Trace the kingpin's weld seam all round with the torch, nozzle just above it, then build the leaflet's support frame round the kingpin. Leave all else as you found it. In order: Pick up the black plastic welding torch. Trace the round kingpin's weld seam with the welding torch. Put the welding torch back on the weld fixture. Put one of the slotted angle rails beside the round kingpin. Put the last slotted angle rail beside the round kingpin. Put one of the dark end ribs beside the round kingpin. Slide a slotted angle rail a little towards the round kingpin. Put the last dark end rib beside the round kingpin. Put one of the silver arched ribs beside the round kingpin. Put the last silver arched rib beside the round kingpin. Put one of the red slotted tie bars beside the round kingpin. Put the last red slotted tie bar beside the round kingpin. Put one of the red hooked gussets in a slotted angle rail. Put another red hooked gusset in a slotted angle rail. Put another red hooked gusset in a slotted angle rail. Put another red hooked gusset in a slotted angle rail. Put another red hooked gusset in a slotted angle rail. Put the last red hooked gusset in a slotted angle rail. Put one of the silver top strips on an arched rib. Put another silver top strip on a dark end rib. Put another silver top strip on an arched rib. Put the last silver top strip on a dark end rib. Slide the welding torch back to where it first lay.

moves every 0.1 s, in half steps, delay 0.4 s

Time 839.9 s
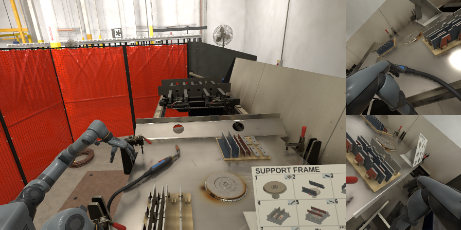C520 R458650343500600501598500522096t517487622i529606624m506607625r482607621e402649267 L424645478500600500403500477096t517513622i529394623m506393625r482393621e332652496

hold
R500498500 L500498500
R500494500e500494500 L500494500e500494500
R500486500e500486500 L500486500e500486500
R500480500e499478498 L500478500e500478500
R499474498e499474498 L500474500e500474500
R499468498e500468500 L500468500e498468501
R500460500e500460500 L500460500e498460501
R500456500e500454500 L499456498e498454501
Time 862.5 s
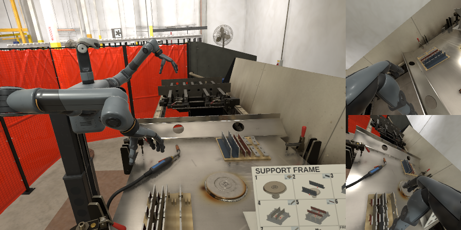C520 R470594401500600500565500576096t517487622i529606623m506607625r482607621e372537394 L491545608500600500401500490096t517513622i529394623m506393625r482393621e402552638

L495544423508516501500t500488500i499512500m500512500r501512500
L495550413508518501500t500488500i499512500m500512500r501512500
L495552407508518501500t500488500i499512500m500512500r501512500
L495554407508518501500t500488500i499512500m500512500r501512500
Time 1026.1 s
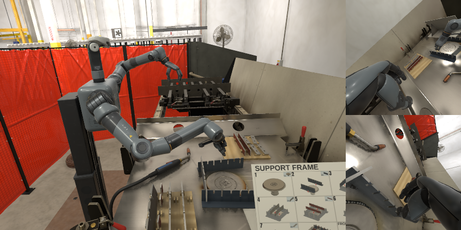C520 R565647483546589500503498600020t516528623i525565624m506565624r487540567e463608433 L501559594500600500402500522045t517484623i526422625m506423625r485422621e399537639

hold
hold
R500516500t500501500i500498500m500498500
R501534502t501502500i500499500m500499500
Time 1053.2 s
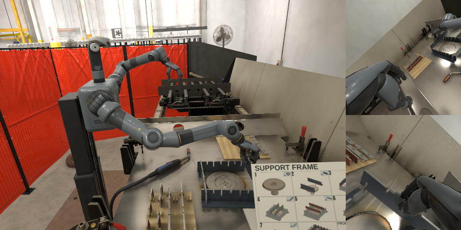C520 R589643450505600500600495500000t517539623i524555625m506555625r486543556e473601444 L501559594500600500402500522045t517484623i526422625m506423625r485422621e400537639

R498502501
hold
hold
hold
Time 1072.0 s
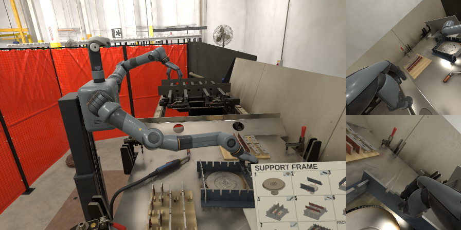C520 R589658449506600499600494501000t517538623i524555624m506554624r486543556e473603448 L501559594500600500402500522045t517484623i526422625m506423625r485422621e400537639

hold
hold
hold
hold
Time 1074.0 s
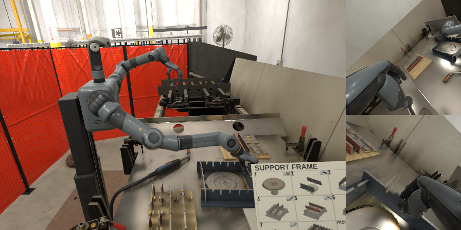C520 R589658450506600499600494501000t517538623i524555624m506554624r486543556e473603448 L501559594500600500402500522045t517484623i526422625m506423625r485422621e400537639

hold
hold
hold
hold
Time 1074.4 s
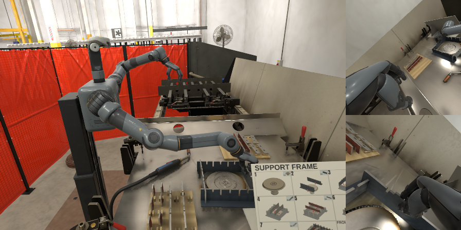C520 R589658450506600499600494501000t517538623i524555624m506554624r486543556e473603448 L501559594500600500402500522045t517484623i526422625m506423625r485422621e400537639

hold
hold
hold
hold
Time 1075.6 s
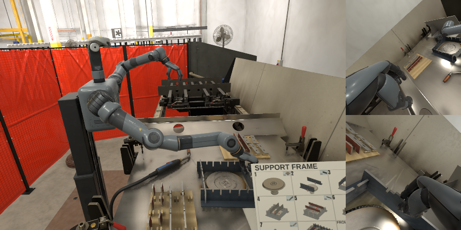C520 R589658450506600499600494501000t517538623i524555624m506554624r486543556e473603448 L501559594500600500402500522045t517484623i526422625m506423625r485422621e400537639

hold
R500494503503500500500
R501496504
R500498506503500500500
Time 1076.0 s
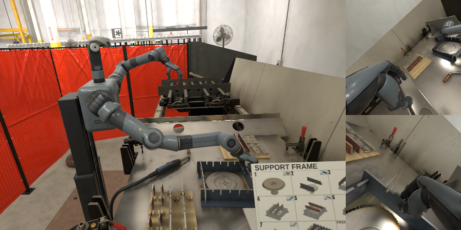C520 R589658450506600499600494501000t517538623i524555624m506554624r486543556e473603448 L501559594500600500402500522045t517484623i526422625m506423625r485422621e400537639

R500500506t503527488m500488493
R500502506
R500506506
R500510506
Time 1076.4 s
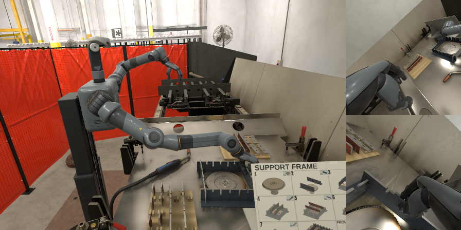C520 R589659450506600500600494500000t517537623i524555624m506554624r486543556e474602448 L501559594500600500402500522045t517484623i526422625m506423625r485422621e400537639

R500512506
hold
hold
hold
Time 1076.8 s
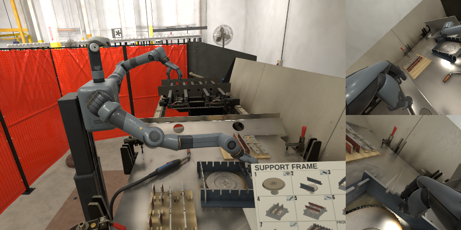C520 R589661450505600501600495500000t516538623i524554624m506554624r486543556e474601449 L501559594500600500402500522045t517484623i526422625m506423625r485422621e400537639

hold
hold
hold
hold
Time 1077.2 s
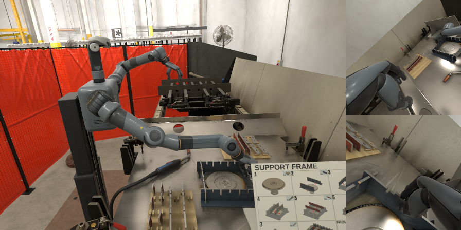C520 R589663450505600501600495500000t516538623i524554624m506554624r486543556e474601450 L501559594500600500402500522045t517484623i526422625m506423625r485422621e400537639

hold
hold
hold
hold
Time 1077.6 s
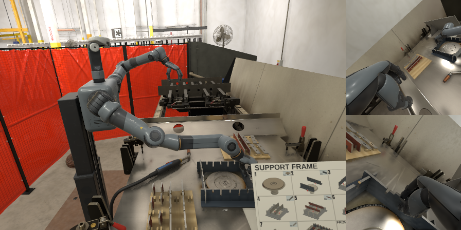C520 R589663450505600501600495500000t516538623i524554624m506554624r486543556e475601450 L501559594500600500402500522045t517484623i526422625m506423625r485422621e400537639

hold
hold
hold
hold
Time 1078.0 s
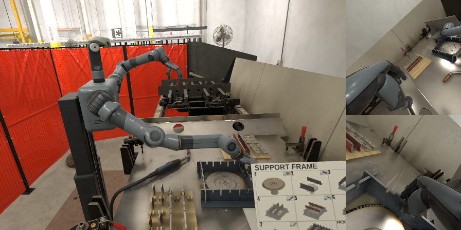C520 R589663450505600501600495500000t516538623i524554624m506554624r486543556e475601450 L501559594500600500402500522045t517484623i526422625m506423625r485422621e400537639

hold
hold
hold
hold
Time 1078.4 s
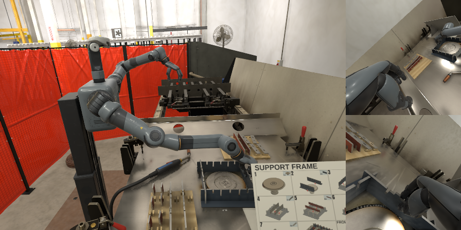C520 R589663450505600501600495500000t516538623i524554624m506554624r486543556e475601450 L501559594500600500402500522045t517484623i526422625m506423625r485422621e400537639

hold
hold
R500498503t503518493i499489495m500492496
Rt501504499i500497499m500498499
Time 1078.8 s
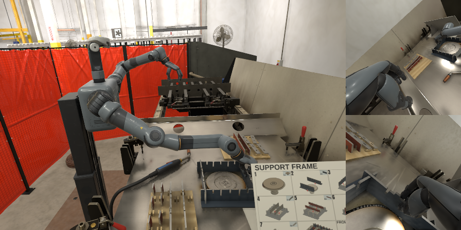C520 R589663450505600501600495500000t516538623i524554624m506554624r486543556e475601450 L501559594500600500402500522045t517484623i526422625m506423625r485422621e400537639

Rt500499500i500501500m500501500
Rt500499500i500502500m500502500
Rt500499499i500503500m500502500
Rt500499499i500503500m500503500
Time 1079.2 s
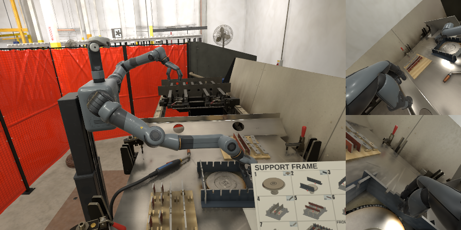C520 R589663451506600501600494500001t516537624i524554624m506554624r486543556e475601451 L501559594500600500402500522045t517484623i526422625m506423625r485422621e400537639

Rt500497499i500505500m500505500r500499502
Rt501497500m500505500r500499505
Rt501498500r500499505
Rr500499505
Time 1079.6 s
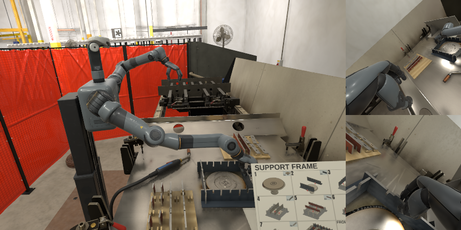C520 R589662451506600501600494500006t516534624i524557624m506556624r486543556e475601451 L501559594500600500402500522045t517484623i526422625m506423625r485422621e400537639

R499496498r500499505
R497480500r500499504
R497462500r500499503
R499444498r500499502
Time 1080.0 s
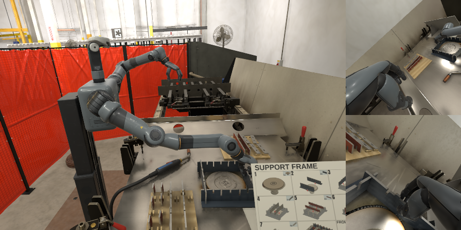C520 R589662451506600501600494500013t517532623i525561624m506561624r487542561e475601451 L501559594500600500402500522045t517484623i526422625m506423625r485422621e399537639

R495434497
R478436490
R455446478e462526446
R429472463500500503500e439538434
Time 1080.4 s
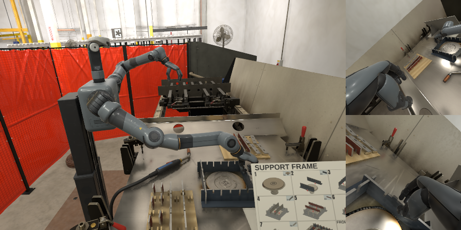C520 R589657451506600501600494500013t517532623i525561624m506561624r487541566e474602449 L501559594500600500402500522045t517484623i526422625m506423625r485422621e400537639

R409492451
R401502448501500504500
R401502448
R399502449501502504500
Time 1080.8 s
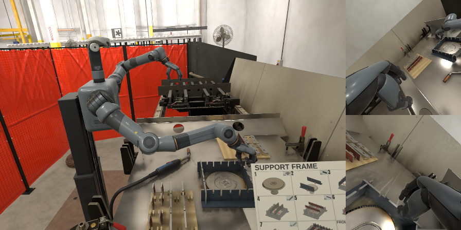C520 R583644448506600500600494501013t517532623i525561624m506561624r487540567e469605441 L501559595500600500402500522045t517484623i526422625m506423625r485422621e400537639

R399502449
R401500448
R401502448501500504500
R400502446500500506500
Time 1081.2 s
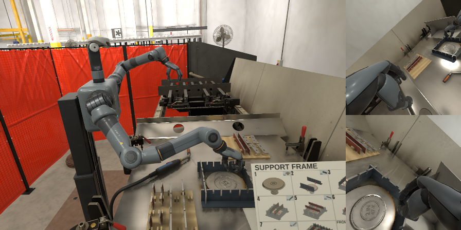C520 R562643437505600500600495501013t517532623i525561624m506561624r487540567e452614427 L501559594500600500402500522045t517484623i526422625m506423625r485422621e400537639

R401502448
R400500446
R401500448500502503500
R402502449
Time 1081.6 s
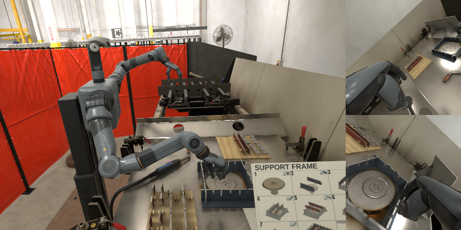C520 R541643426503600499600497500013t517532623i525561624m506561624r487540567e432618417 L501559594500600500402500522045t517484623i526422625m506423625r485422621e400537639

R405504452501500504500
R416510456500500506500
R435518466
R462530480
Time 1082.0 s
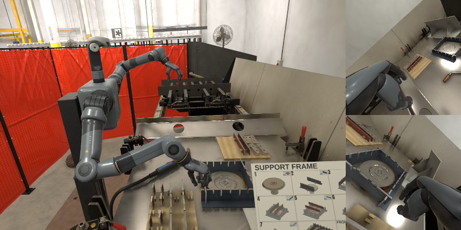C520 R520642415502600498600498500013t517532623i525561624m506561624r487540567e411617412 L501559594500600500402500522045t517484623i526422625m506423625r485422621e400537639

R484532490
R495520497
R500508500
hold
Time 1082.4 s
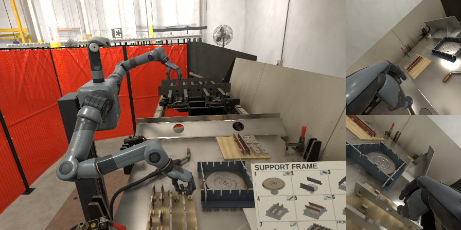C520 R504645407500600498600500500013t517532623i525561624m506561624r487540567e394614412 L501559594500600500402500522045t517484623i526422625m506423625r485422621e400537639

hold
hold
hold
R502502499
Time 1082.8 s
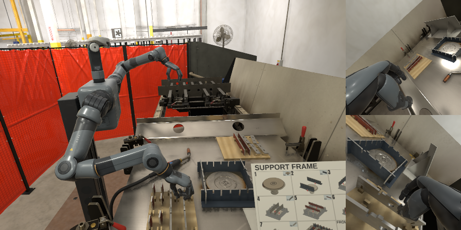C520 R503648406500600498600500500013t517532623i525561624m506561624r487540567e392615413 L501559594500600500402500522045t517484623i526422625m506423625r485422621e400537639

R503502497
hold
R500500500
hold
hold
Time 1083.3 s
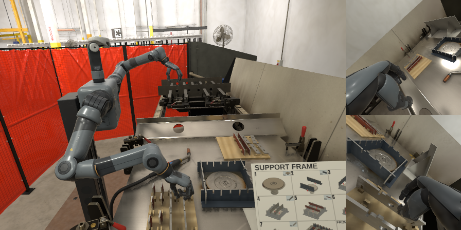C520 R503648406500600498600500500013t517532623i525561624m506561624r487540567e392615413 L501559594500600500402500522045t517484623i526422625m506423625r485422621e400537639

R504510507
R507520515503498500500
R507528515
R505532509
R501532504
R500526503
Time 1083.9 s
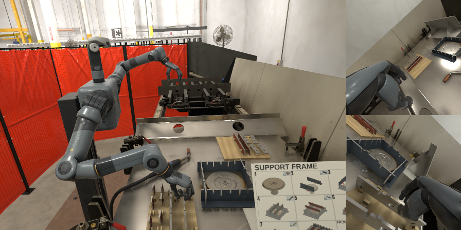C520 R503649406500600498600500500013t517532623i525561624m506561624r487540567e392615413 L501559594500600500402500522045t517484623i526422625m506423625r485422621e400537639

R500514500
hold
hold
hold
